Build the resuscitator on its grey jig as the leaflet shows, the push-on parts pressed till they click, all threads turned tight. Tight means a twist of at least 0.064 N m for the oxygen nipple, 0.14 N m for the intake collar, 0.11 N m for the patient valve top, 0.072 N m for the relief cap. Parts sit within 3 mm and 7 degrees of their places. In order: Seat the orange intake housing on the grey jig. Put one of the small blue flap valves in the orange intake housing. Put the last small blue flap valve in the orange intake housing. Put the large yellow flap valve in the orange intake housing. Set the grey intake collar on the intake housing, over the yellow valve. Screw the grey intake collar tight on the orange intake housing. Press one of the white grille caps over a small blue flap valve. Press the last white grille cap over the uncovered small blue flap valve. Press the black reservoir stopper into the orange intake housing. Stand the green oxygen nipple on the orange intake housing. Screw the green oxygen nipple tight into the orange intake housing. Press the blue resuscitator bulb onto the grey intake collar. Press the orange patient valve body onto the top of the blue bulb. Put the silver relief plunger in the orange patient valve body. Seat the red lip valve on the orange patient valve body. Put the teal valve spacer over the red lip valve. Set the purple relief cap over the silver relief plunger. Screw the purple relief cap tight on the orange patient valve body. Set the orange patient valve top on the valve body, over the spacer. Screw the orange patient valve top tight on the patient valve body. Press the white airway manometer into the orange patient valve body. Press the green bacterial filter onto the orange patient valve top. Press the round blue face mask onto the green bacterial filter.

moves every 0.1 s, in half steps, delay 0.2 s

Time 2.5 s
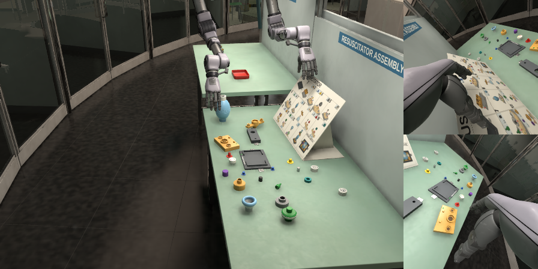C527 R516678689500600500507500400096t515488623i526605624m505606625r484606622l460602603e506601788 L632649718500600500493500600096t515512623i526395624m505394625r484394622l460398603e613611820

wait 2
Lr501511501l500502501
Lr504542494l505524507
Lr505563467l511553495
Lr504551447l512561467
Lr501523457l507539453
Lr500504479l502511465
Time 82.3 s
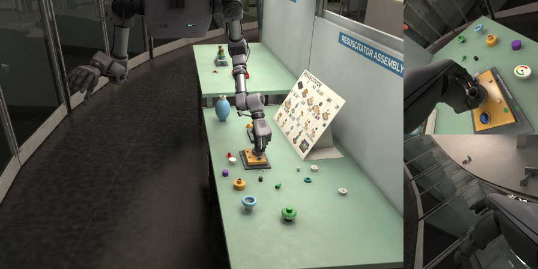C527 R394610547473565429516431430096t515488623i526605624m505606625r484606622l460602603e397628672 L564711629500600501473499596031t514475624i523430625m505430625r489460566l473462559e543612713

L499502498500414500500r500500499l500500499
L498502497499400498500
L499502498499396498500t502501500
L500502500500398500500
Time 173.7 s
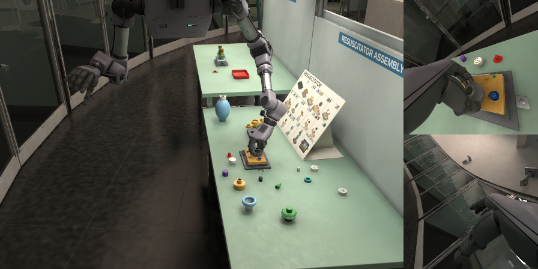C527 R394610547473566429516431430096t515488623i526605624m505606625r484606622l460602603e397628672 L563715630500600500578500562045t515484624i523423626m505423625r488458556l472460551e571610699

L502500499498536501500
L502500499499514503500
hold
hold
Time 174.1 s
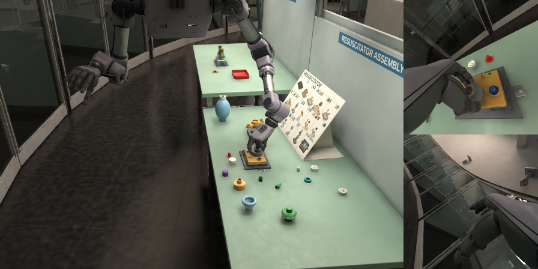C527 R394610547473566429516431430096t515488623i526605624m505606625r484606622l460602603e397628672 L563715630500600500591500542045t515484624i523423626m505423625r488458556l472460551e572612695

L500500500500526500500
L500500500500548500500
L502500499500536500500
hold
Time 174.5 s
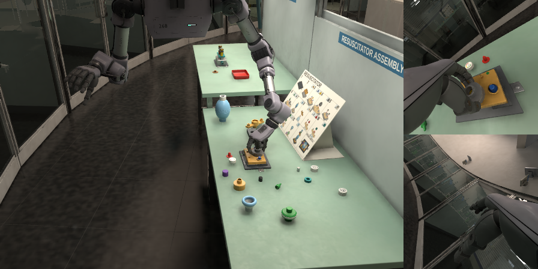C527 R394610547473566429516431430096t515488623i526605624m505606625r484606622l460602603e397628672 L563715630500600500596500529045t515484624i523423626m505423625r488458556l472460551e572613693

L500500500
hold
L500500500501504502500
L500500500501526502500
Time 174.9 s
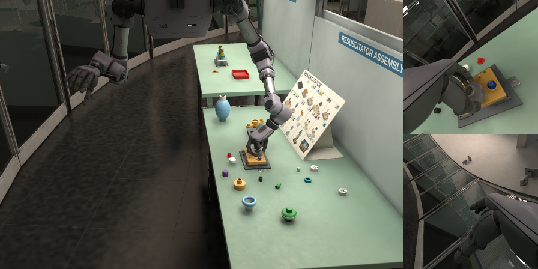C527 R394610547473566429516431430096t515488623i526605624m505606625r484606622l460602603e397628672 L563715630501600500598499518045t515483624i523423626m505423625r488458556l472460551e572615691

L500500500498546501500
L500500500498536501500
hold
hold
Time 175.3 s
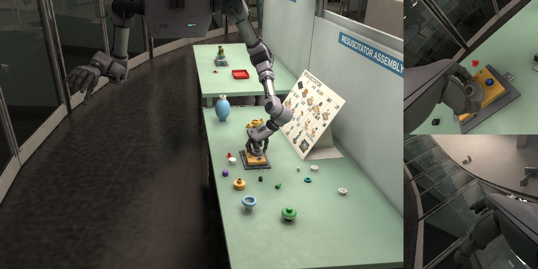C527 R394610547473565429516431430096t515488623i526605624m505606625r484606622l460602603e397628672 L563715630500600499600500497045t515483624i523423626m505423625r488458556l472460551e570617687

L500500500503526501500
L500500500501550502500t503477495
L500500500501536502500
L500500500500512500500
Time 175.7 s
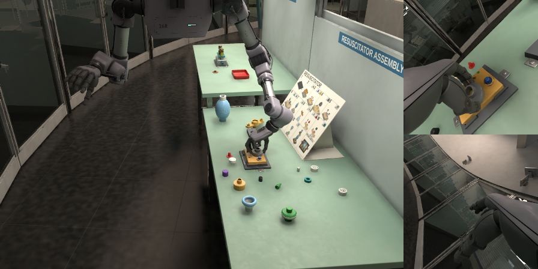C527 R394610547473566429516431430096t515488623i526605624m505606625r484606622l460602603e397628672 L563715630500600500598500480045t514483624i523423626m505423625r488458556l472460551e569619685

hold
hold
L500500500501528502500
L500500500501550502500
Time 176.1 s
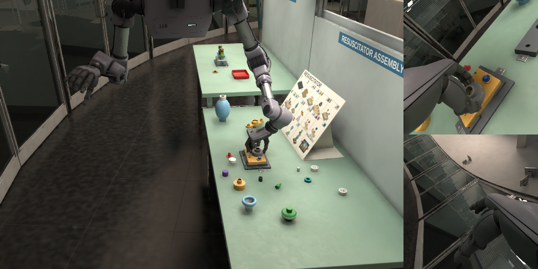C527 R394610547473565429516431430096t515488623i526605624m505606625r484606622l460602603e397628672 L563715630500600499595500470045t516483624i523423626m505423625r488458556l472460551e566621682

L500500500503534501500
L501500502502514499500
hold
L501500502501500502500
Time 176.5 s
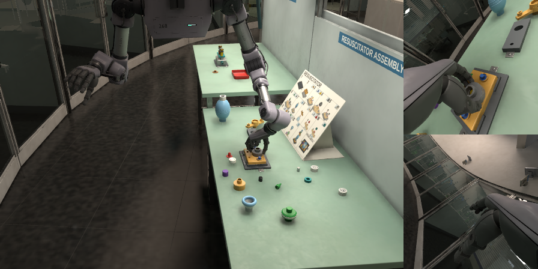C527 R394610547473565429516431430096t515488623i526605624m505606625r484606622l460602603e397628672 L563715630500600500586500448045t516483624i523423626m505424625r488458556l472460551e562624678

hold
Lt500477495m500511497
L501500502500504500500
L501500502500528500500
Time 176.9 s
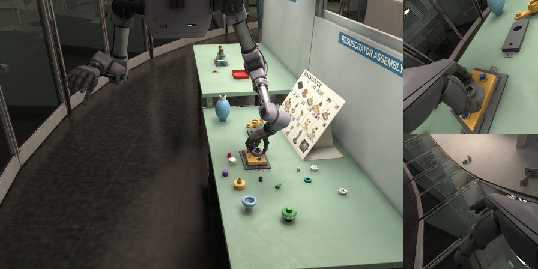C527 R394610547473565429516431430096t515488623i526605624m505606625r484606622l460602603e397628672 L563715630500600500585500448045t516483624i523423626m505424625r488458556l472460551e562624678

L501500502501548502500
L500500500503536501500
hold
hold
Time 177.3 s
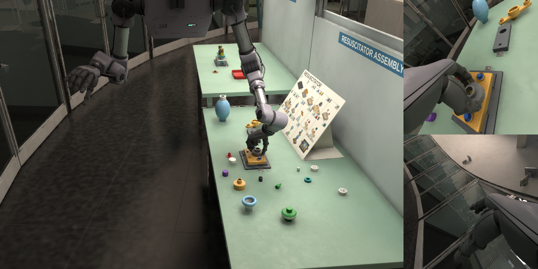C527 R394610547473565429516431430096t515488623i526605624m505606625r484606622l460602603e397628672 L564715630500600500572500431044t516483624i523423626m505424625r488458556l472460551e558626676

L501502502500528500500
L501502502500552500500
L501502502501538502500
L501502502t498478495
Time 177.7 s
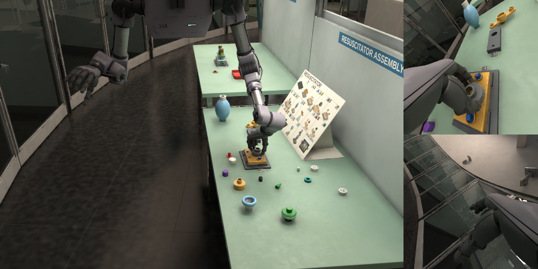C527 R394610547473565429516431430096t515488623i526605624m505606625r484606622l460602603e397628672 L564715630500600499560500420044t517483624i523423626m505424625r488458556l472460551e555628674

L501502502502504499500
hold
hold
L502502503500500500500t497483497i500509499m500508499
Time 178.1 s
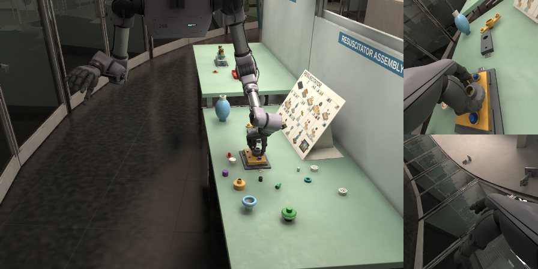C527 R394610547473565429516431430096t515488623i526605624m505606625r484606622l460602603e397628672 L563715630500600500551500414044t518483624i523423626m505424625r488458556l472460551e551629673

Lt499494500i500503500m500503500
Lt500501500i500499500m500499500
L501502502500500500500
L501502502500498500500i500499500m500499500
L501502502500496500500t499500500i500499500m500499500
